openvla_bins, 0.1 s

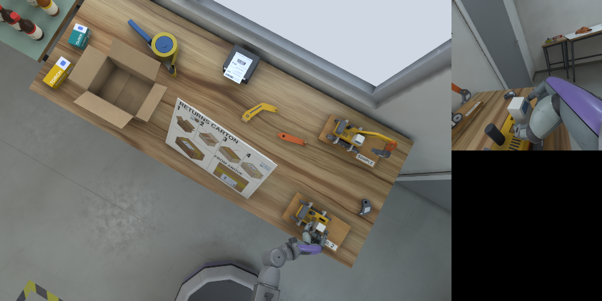R 356 300 1280, 45 -64 62, 85 53 -6, 27, tips 15 16 122, 15 79 123, 6 36 87, -8 31 78, -18 32 70. Base. Camera 1416, 1 -10 -99

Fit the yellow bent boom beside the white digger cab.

125 132 124 128 129 127 74 128 128 128 128 128 128 128 128 128 128 128 128 128 128 128 128 128 128
